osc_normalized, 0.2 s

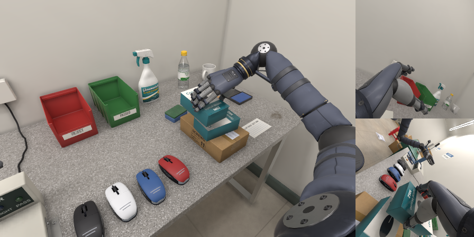R 480 -447 196, 40 22 -89, -3 97 23, 90, tips 14 -5 125, 21 102 125, 4 97 127, -13 96 122, -27 97 106. L 566 106 275, 36 -92 -12, -87 -29 -39, 96, tips 15 12 123, 21 -106 124, 4 -106 125, -13 -107 122, -28 -104 102. Camera 119 -52 543, 64 -47 -61, -60 -80 0

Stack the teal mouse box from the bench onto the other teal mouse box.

[-0.101, -0.244, -0.051, 0.011, 0.007, -0.006, -0.56, 0.000, 0.000, 0.000, 0.000, 0.000, 0.000, 0.000, 0.000, 0.000, 0.000, 0.012, 0.000, 0.000, 0.000, 0.000, 0.000, 0.000, 0.000, 0.000, 0.000, 0.000, -1.00, 0.000, 0.000, 0.000, 0.000, 0.000, 0.000, 0.000, 0.000, 0.000, 0.000, 0.000, 0.000, 0.000, 0.000, 0.000]
